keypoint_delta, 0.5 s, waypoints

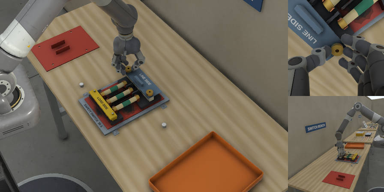R -116 1337 1335, 0 100 0, -99 0 16, 24, tips 0 -22 175, 30 18 177, 0 26 179, -30 18 177. Base. Camera 2293, -3 75 66, 100 4 0

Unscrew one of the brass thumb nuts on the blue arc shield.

R500498500506500493493500505t500496500i500504500m500504500r500504500 B500500500
